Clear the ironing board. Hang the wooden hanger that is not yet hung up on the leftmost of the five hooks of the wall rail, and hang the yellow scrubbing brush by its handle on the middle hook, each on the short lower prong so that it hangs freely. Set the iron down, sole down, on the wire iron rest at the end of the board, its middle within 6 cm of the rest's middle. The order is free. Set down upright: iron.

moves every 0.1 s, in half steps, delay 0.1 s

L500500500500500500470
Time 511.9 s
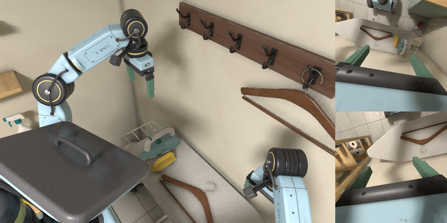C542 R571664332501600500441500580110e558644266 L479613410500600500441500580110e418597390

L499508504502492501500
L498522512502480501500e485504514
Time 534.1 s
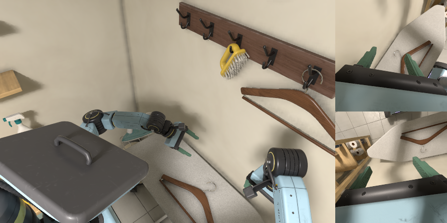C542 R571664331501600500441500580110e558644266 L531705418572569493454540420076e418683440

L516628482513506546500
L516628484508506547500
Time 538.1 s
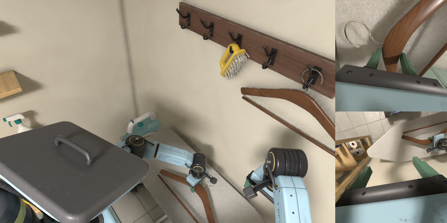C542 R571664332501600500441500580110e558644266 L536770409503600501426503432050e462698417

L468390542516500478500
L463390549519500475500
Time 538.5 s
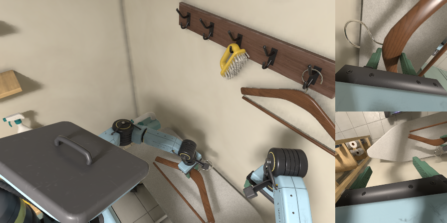C542 R571664332501600500441500580110e558644266 L530747417518597513428522434050e448687431

L462390553521500473500
L461390555521500473500
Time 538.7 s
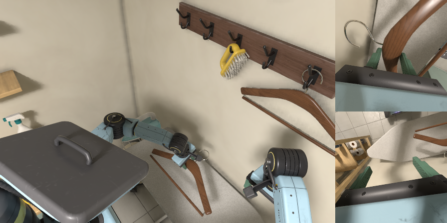C542 R571664332501600500441500580110e558644266 L525735423528594521432535436050e438682436

L461390555520500471500
L463390555520500471500
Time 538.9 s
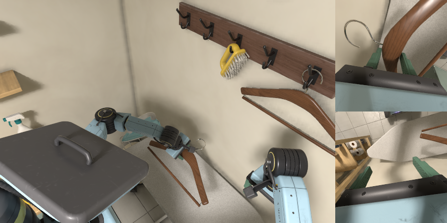C542 R571664332501600500441500580110e558644266 L521723429538588528436547439050e430677439

L467390557521500473500
L472388560521500473500
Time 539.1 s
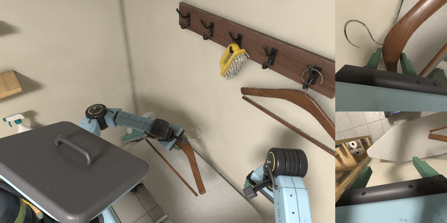C542 R571664332501600500441500580110e558644266 L517711435548581534442558443050e420674441

L473388563521500475500
L475390564521500475500
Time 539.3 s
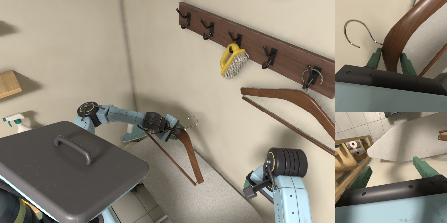C542 R571664332501600500441500580110e558644266 L514699441556573541448568448050e413671441

L479392565521500475500
L483392566519500475500e451480495
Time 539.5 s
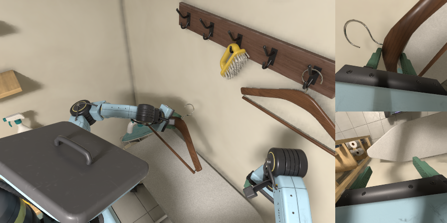C542 R571664332501600500441500580110e558644266 L511684450564561547457579456050e404668441

L485396567519500475500
L487398565518498476500
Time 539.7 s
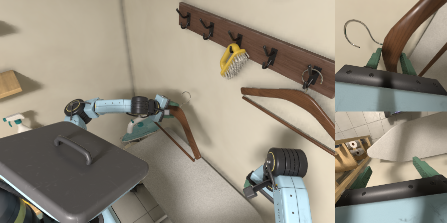C542 R571664332501600500441500580110e558644266 L509675456568554550463584460050e401667441

L489398566518498476500
L493398569517500478500
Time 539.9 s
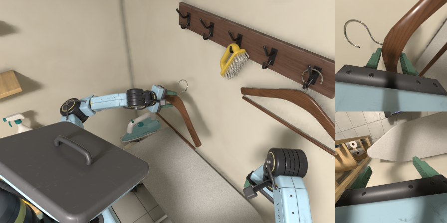C542 R571664331501600500441500580110e558644266 L508664463572544553471589466050e398666440

L494400570517500478500
L494400570516500478500
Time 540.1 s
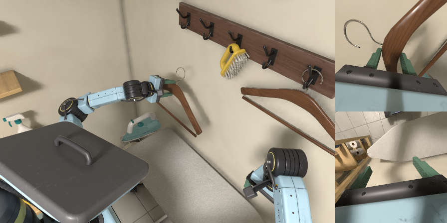C542 R571664331501600500441500580110e558644266 L507653470575535556478593471050e397665440

L498402571516500478500
L500402571517500478500e516484501
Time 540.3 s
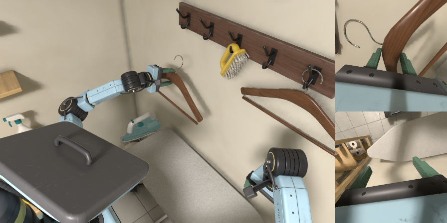C542 R571664332501600500441500580110e558644266 L507639480578523558488597478050e399663440

L501406568517500480500e521482500
L499412563515500480500e529480501
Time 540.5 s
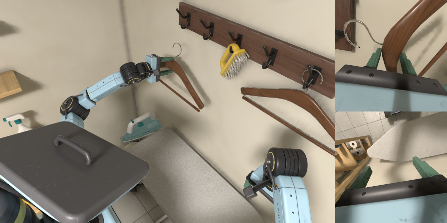C542 R571664332501600500440500580110e558643265 L507628488580512559496599485050e402661440

L499432550511498485500
L502452534507498490500
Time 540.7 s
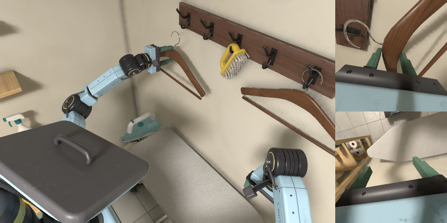C542 R571664332501600500441500580110e558644266 L507621493580506559501599489050e403660440

L501474517504500493500
L501492504
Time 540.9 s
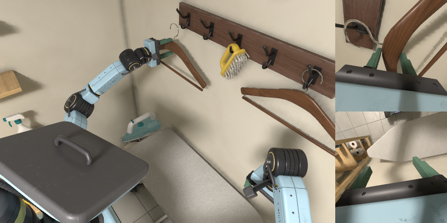C542 R571664332501600500441500580110e558644266 L507616497580501560505600492050e406658440

hold
hold
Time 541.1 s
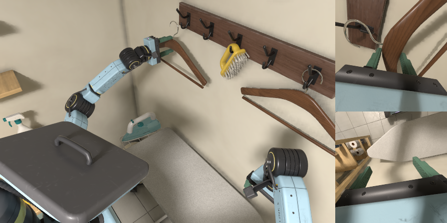C542 R571664332501600500441500580110e558644266 L507615498580499560507599492050e406658440

hold
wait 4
L516500509
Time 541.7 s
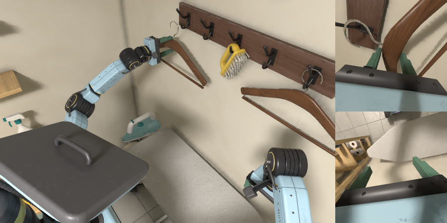C542 R571664332501600500441500580110e558644266 L507615498580499560507599492050e406658440

L531502522498500499500
L538504527
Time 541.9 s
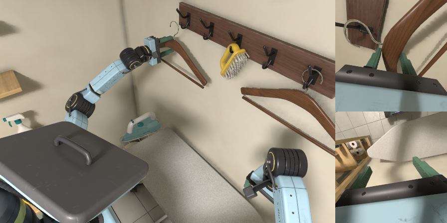C542 R571664331501600500441500580110e558644266 L508615498580499560507599492050e408658440

L534506524
L527508519
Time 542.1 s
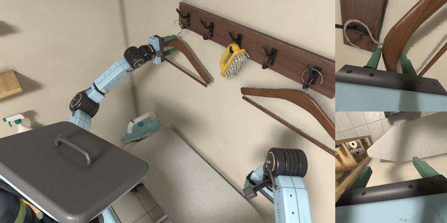C542 R571664332501600500441500580110e558644266 L512615501580500559507599491050e412657440

L520512517
L513518511
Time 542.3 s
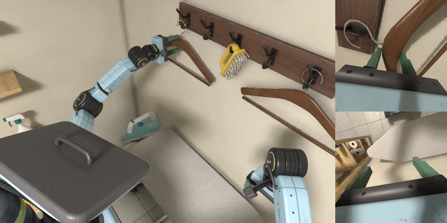C542 R571664332501600500441500580110e558644266 L516617504580500560507599491050e417657440

L509524505500502500500
L504524501
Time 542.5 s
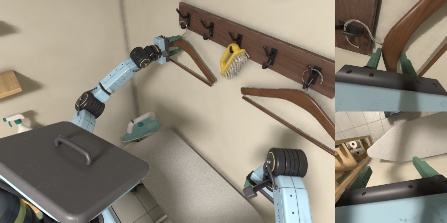C542 R571664332501600500441500580110e558644266 L517618505580500560507599491050e418657440

L500522500
L498514499
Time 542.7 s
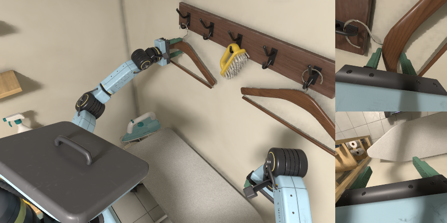C542 R571664332501600500441500580110e558644266 L518621505581500559507599491050e417659440

hold
L500500500
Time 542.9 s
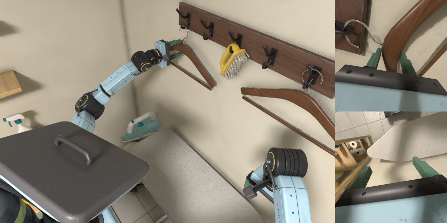C542 R571664332501600500441500580110e558644266 L518623505581500559507599491050e416660440

hold
L500500500500500500526
hold
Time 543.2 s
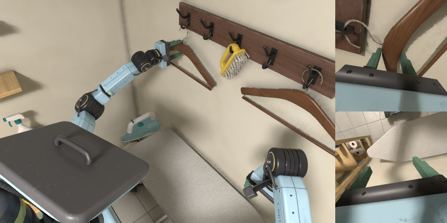C542 R571664332501600500441500580110e558644266 L518623505581500559507599491050e416660440

hold
L500500500
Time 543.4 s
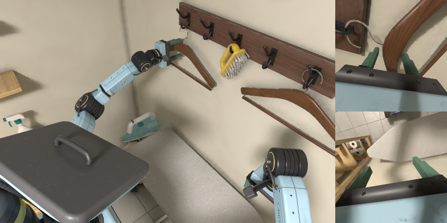C542 R571664331501600500441500580110e558644266 L518623505581500559507599491076e416660440

L497500497
L485500489
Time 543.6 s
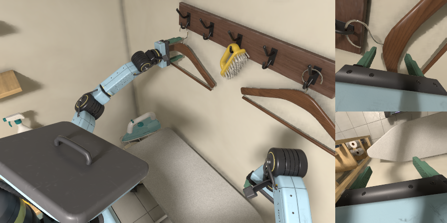C542 R571664331501600500441500580110e558644266 L518623505581500559507599491076e416660440

L469500478
L456500467
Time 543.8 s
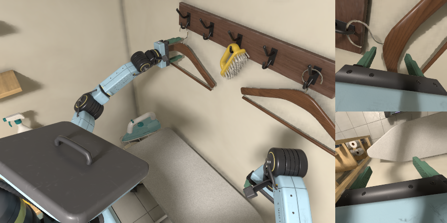C542 R571664332501600500441500580110e558644266 L516623504581500559507599491076e414660440

L448500460
L438500453
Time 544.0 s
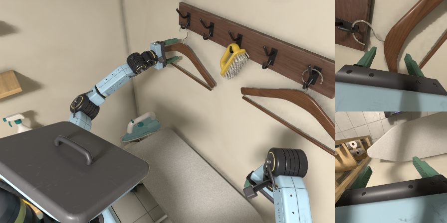C542 R571664332501600500441500580110e558644266 L512623501581500559507599491076e409661441

L431500448
L431502448500500500500
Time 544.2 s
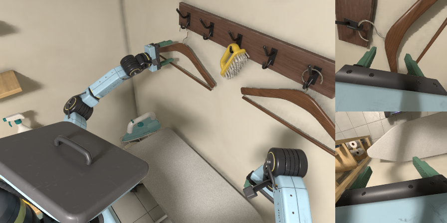C542 R571664332501600500441500580110e558644266 L505623496581500559507599491076e401663440

L438502453
L453500464
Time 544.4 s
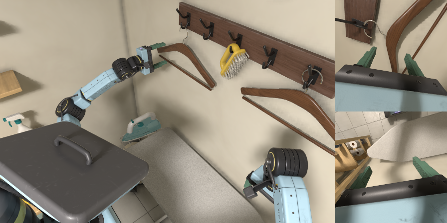C542 R571664331501600500441500580110e558644266 L497623490581500559507599491076e393664439

L470500476
L487500487
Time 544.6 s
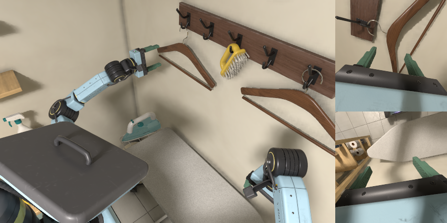C542 R571664331501600500441500580110e558644266 L491623486580499559507599492076e387665437

L497500497
hold
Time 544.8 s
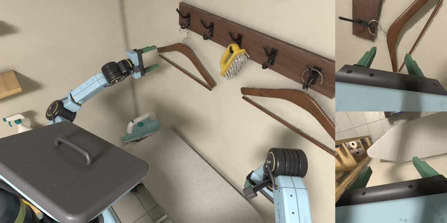C542 R571664331501600500441500580110e558644266 L490623484581500559507599492076e385665437

hold
hold
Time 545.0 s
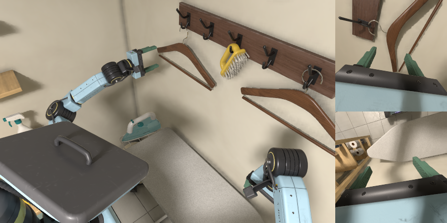C542 R571664332501600500441500580110e558644266 L490623485581500559507599491076e385665437

hold
hold
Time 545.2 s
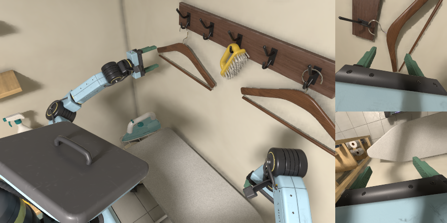C542 R571664332501600500441500580110e558644266 L489623485581500559507599491076e385665437

hold
hold
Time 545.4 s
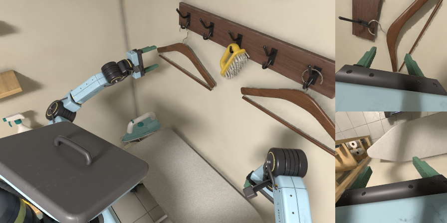C542 R571664332501600500441500580110e558644266 L490623485581500559507599491076e385665437

hold
hold
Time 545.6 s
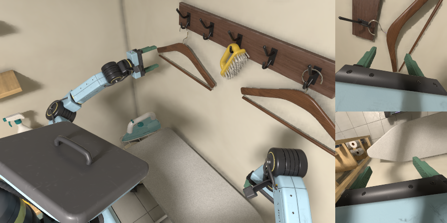C542 R571664332501600500441500580110e558644266 L490623485581500559507599491076e385665437

done
